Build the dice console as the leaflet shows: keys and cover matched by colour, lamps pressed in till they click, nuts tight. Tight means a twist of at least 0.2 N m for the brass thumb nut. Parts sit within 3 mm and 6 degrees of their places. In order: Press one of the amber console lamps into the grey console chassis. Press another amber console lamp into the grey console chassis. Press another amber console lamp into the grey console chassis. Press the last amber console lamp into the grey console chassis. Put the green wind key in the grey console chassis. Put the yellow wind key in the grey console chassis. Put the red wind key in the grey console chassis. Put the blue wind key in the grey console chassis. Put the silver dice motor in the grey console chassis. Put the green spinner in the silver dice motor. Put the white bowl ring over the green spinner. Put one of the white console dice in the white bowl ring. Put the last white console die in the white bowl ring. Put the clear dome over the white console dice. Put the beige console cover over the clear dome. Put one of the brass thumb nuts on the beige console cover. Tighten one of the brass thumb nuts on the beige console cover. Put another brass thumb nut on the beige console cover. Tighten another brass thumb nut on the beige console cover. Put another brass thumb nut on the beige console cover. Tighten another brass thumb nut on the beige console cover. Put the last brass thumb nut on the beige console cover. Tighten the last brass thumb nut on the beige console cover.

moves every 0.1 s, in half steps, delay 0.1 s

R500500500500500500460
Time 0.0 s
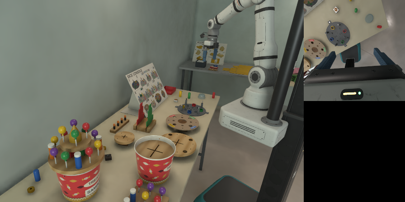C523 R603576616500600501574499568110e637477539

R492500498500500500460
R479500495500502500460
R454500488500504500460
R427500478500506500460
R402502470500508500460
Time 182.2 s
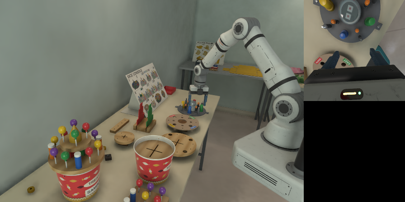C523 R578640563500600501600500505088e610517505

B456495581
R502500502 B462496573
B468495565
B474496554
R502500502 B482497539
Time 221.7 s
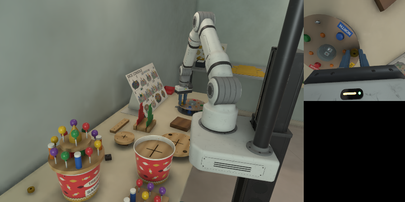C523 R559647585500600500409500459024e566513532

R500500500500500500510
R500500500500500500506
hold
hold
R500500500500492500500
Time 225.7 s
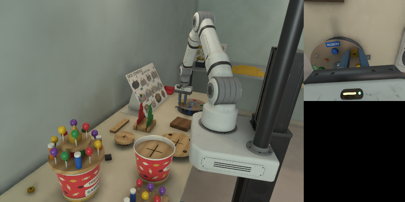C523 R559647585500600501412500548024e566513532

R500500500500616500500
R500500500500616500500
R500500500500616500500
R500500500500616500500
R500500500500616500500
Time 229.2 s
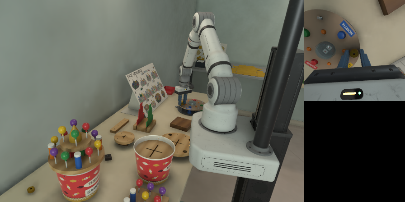C523 R559648585500600500419500441030e566513532

R500500500500384500500
R500500500500384500500
R500500500500384500500
R500500500500384500500
R500500500500386500500
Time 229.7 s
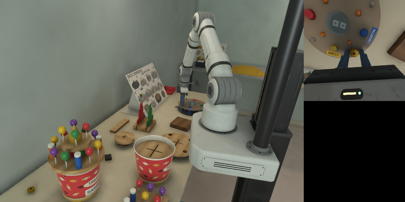C523 R559647585500600501511501401030e566513532

R500500500500386500500
R500498500498384500500
R500498500498384500500
R500500500500384500500
R500500500500384500500
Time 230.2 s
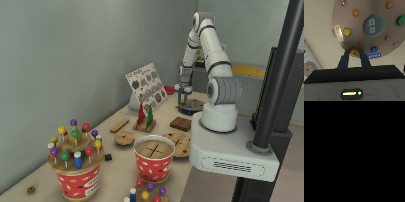C523 R559647585500600500592500460030e566513532

R502500500500384500500
R500500500500384500500
R500500500500384500500
R500500500500384500500
R500500500500384500500
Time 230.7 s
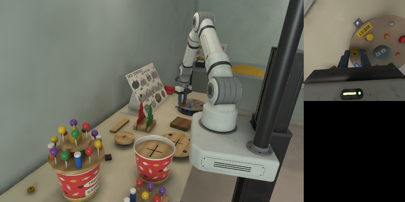C523 R559647585500600500579499561030e566513532

R500500500500384500500
R500498500500384500500
R500498500500384500500
R500500500500384500500
R500500500500384500500
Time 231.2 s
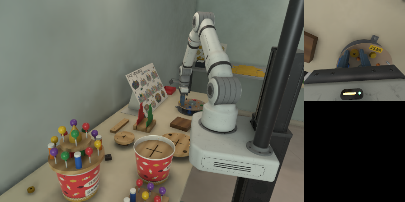C523 R559647585500600500486500599030e566513532

R500500500500386500500
R500500500502386500500
R500500500502392500470
R500500500500430500500
hold
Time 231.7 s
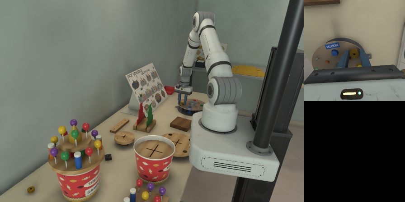C523 R559648585500600501409500542030e566513532

R500500500500496500500
hold
hold
hold
hold
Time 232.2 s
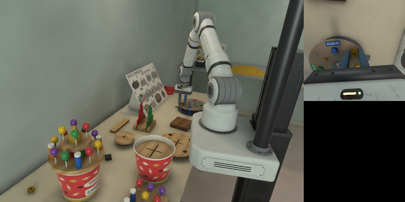C523 R559648585500600501407500537024e566513532

R500500500500508500500
R500500500500546500500
R500500500500590500500
R500500500500612500500
R500500500500616500500
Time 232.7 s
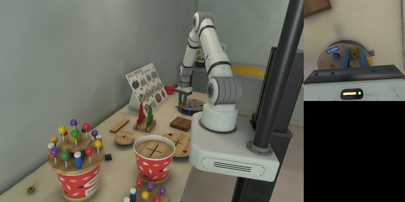C523 R559648585500600501432499573024e566513532

R500498500500616500500
R500498500500614500500
R500498500500614500500
R500498500500616500500
R500498500500616500500
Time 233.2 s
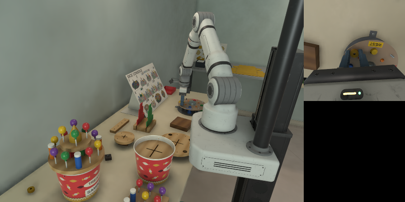C523 R559648585501600501529499596024e566513532

R500498500500616500500
R500498500500616500500
R500498500500616500500
R500498500500616500500
R500498500500616500500
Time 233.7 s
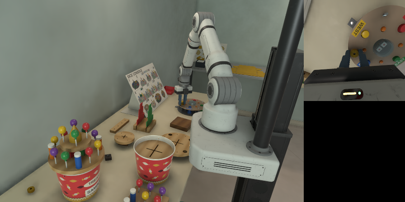C523 R559648585501600500598499521024e566513532

R500498500500616500500
R498498500500616500500
R498498500500616500500
R498498500500616500500
R498498500500616500500
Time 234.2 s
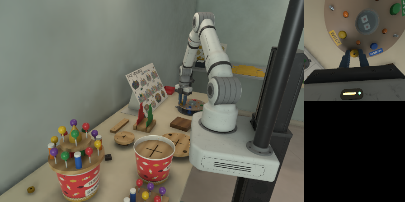C523 R559648585500600500567500425024e566513533

R498498500500616500500
R498498500500616500500
R498498500500614500500
R498498500500614500500
R498498500500616500500
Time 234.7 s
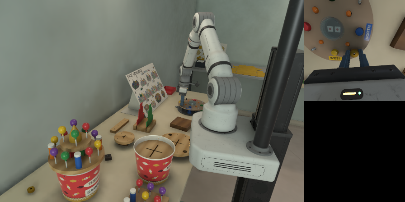C523 R559648585500600500468500405024e566513533

R498498500500616500500
R498498500500608500500
R498498500500570500500
hold
hold
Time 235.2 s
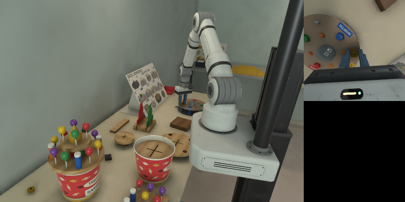C523 R559648585500600500408500460024e566513532

hold
R498498500500500500510
R498498500500500500506
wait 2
R500500500500474500500
R502498500500428500500
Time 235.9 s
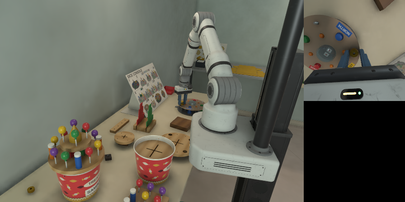C523 R559648585500600501408500461030e566513532

R500498500500396500500
R500500500500386500500
R500500500500384500500
R500500500500384500500
R500500500500384500500
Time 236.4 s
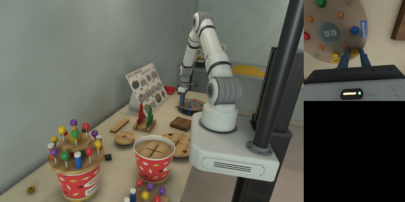C523 R559647585500600500470500405030e566513532

R500500498500384500500
R500500500500384500500
R500498500500384500500
R500500500500384500500
R500500500500384500500
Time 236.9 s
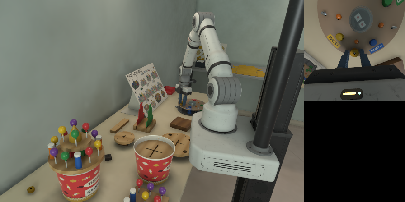C523 R559647585500600500568500427030e566513532

R500500500500386500500
R500498500500386500500
R500498500500384500500
R500500500500384498500
R500500500500384498500
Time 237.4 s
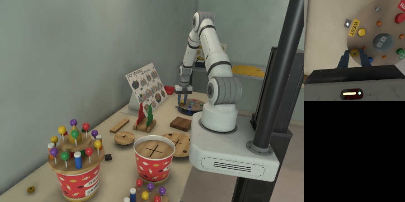C523 R559647585500600500597500523030e566513532

R500500498500384500500
R502500500500384500500
R502500500500384500500
R500500500500384500500
R498500500500384500500
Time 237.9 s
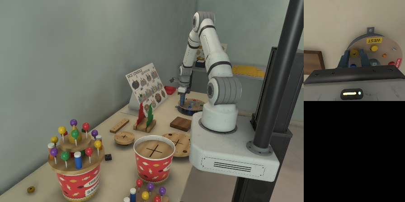C523 R559647585500600501527499596030e566513532

R500500500500384498500
R500500500500384498500
R500498500500384500500
R500498500500384500500
R500500500500410500470
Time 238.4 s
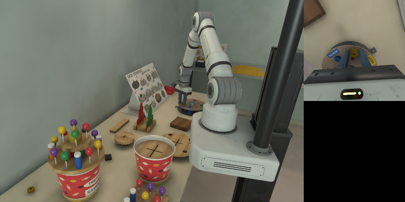C523 R559647585500600501429500571030e566513532

R500500500500454500500
R500500500
hold
hold
hold
R500500500500526500500
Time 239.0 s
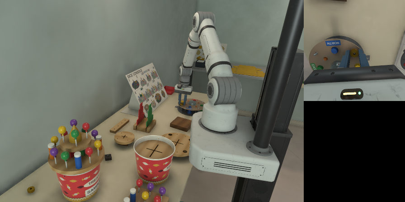C523 R559647585500600501407500536024e566513532

R500500500500570500500
R500500500500604500500
R500500500500616500500
R500500500500616500500
R500500500500616500500
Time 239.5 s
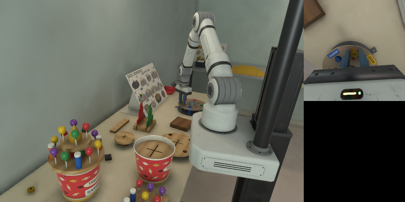C523 R559647585501600501448500585024e566513532

R500498500500616500500
R500498500500616500500
R500498500500616500500
R500498500500616500500
R500498500500616500500
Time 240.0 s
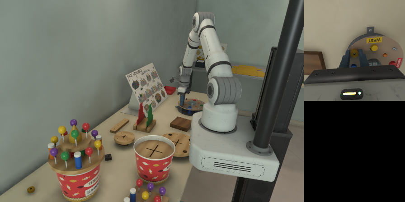C523 R559647585501600500549500587024e566513532

R500498500500616500500
R500498500500616500500
R500498500500616500500
R500498500500616500500
R498498500500616500500
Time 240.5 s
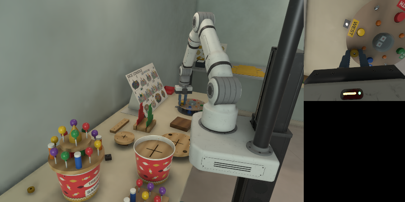C523 R559648585500600500600500500024e566513532

R498498500500616500500
R498498500500616500500
R498498500500616500500
R498498500500616500500
R498498500500616500500
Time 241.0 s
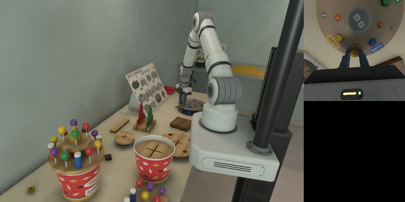C523 R559648585500600500549500413024e566513532

R498498500500616500500
R498498500500616500500
R498498500500616500500
R498498500500616500500
R498498500500616500500
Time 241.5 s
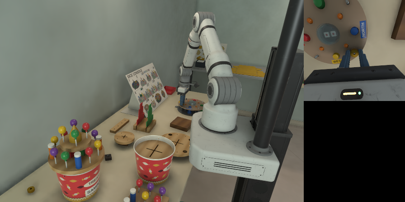C523 R559648585500600501448501414024e566513532

R498498500500590500500
R498498500500546500500
hold
hold
hold
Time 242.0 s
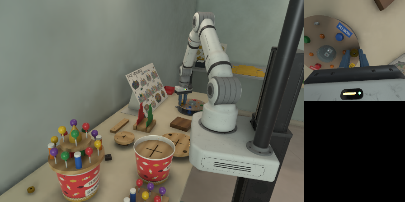C523 R559648585500600501408500461024e566513532

R498498500500498500510
R498498500500498500506
hold
hold
R502500500500474500500
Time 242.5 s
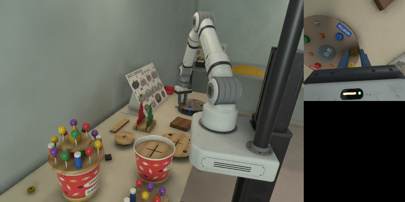C523 R559647585500600501408500461030e566513532

R500500500500428500500
R500500500500396500500
R500500500500384500500
R500500500500384500500
R500500500500382500500
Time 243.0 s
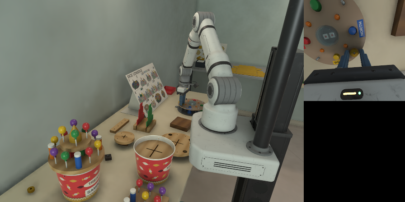C523 R559647585500600501461501408030e566513532

R500498500500382500500
R500498500498382500500
R500500498498384500500
R500500500500384500500
R500500500500382500500
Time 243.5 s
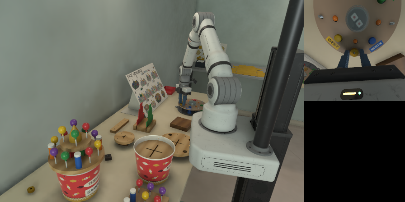C523 R559647585500600500561500421030e566513532

R500500500500382500500
R500500500500382500500
R500500500500384500500
R500498500500384500500
R500500500500382500500
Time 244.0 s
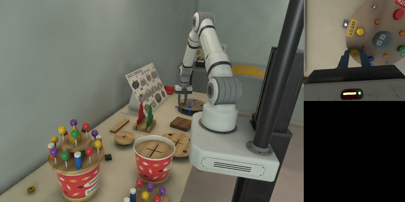C523 R559647585500600500599500516030e566513532

R500500500500382500500
R500500500500382500500
R500498500500382500500
R500498500500384498500
R500500500500384498500
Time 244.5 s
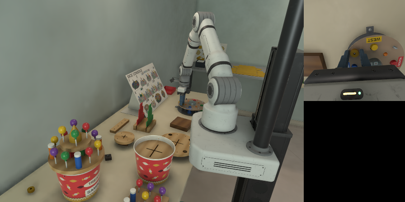C523 R559647585500600501533499594030e566513532

R500500500500382500500
R502500500500408500470
R502500500500454500500
hold
hold
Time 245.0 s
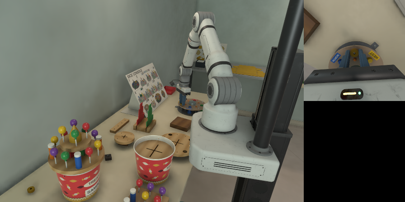C523 R559647585501600501461499592024e566513532

R500500500500524500500
R500500500500566500500
R500500500500598500500
R500500500500608500500
R500500500500608500500
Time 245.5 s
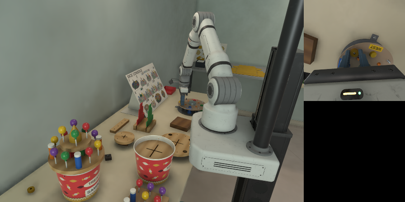C523 R559647585501600501510499599024e566513532

R500500500500608500500
R500500500500608500500
R500500500500610500500
R500500500500610500500
R500500500500608500500
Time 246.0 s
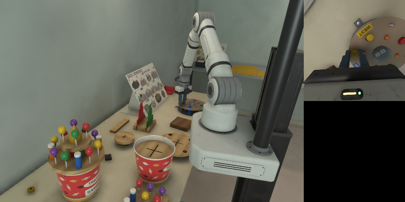C523 R559647585501600500589499546024e566513532

R500500500500608500500
R500500500500610500500
R498500500500610500500
R498500500500608500500
R498498500500608500500
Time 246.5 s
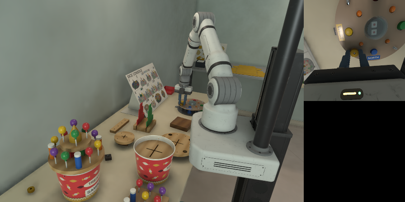C523 R559647585500600500587500450024e566513532

R498498500500608500500
R498498500500602500500
R498498500500588500500
R498498500500574500500
R500500500500566500500
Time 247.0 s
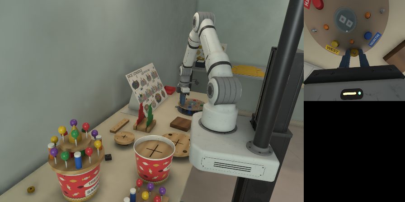C523 R559647585500600500516500401024e566513532

R500500500500554500500
R500500500500542500500
R500500500500530500500
hold
hold
